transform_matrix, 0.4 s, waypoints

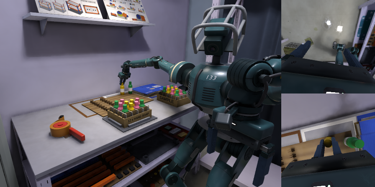R 202 -882 123, 11 -43 -90, -97 -26 0, 24. L 426 406 239, 0 0 -100, 0 -100 0, 110. Base. Camera 774 610 512, -44 -85 -29, -89 46 0
right matrix: 0.230 -0.967 0.110 0.202 -0.866 -0.255 -0.430 -0.882 0.443 0.004 -0.896 0.123; gripper: 0.024
left matrix: 1.000 0.001 0.001 0.426 0.001 -1.000 0.000 0.406 0.001 0.000 -1.000 0.239; gripper: 0.110
base: 0.000 0.000 0.000

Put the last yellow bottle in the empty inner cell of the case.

right matrix: 0.229 -0.967 0.111 0.205 -0.866 -0.255 -0.430 -0.867 0.444 0.002 -0.896 0.176; gripper: 0.020
